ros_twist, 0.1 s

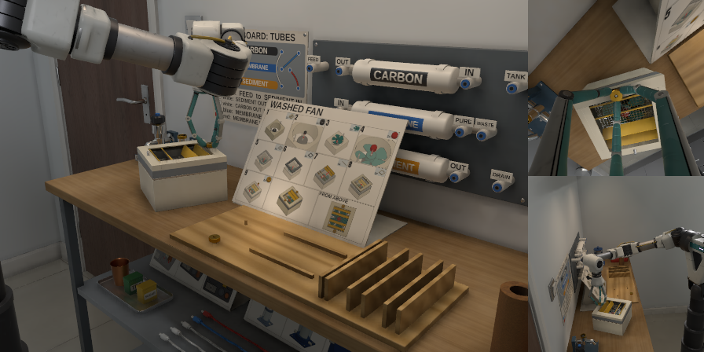R 605 -239 141, 0 0 -100, -100 -3 0, 20, tips 0 -16 199, 15 6 199, -14 10 199. Base. Camera -600 -951 513, 86 39 -32, 41 -91 -1

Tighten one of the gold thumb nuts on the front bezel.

twist: {linear: {x: 0.009, y: 0.001, z: -0.001}, angular: {x: 0.00, y: -0.01, z: -1.53}}
gripper: {position: 0.005}
thumb: {thumb_x: 0.000, thumb_y: 0.000, thumb_z: 0.000}
index: {index_x: -0.014, index_y: 0.013, index_z: 0.002}
middle: {middle_x: -0.012, middle_y: -0.008, middle_z: 0.008}
cmd_vel: {linear: {x: 0.000, y: 0.000}, angular: {z: 0.00}}
